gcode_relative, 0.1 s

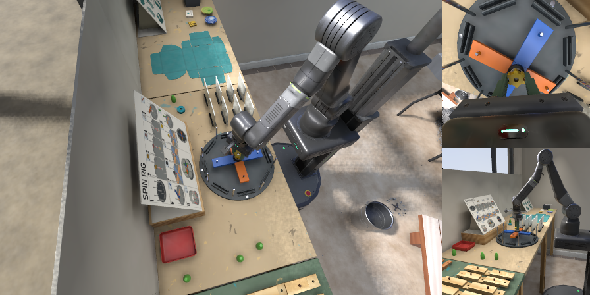R 477 46 100, 0 0 -100, 49 -87 -1, 35. Base. Camera 692 405 917, -17 -45 -88, -95 31 2

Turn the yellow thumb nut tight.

G91 G1 X0.0 Y0.0 Z0.0 A0.0 B0.0 C-11.5 S22.9
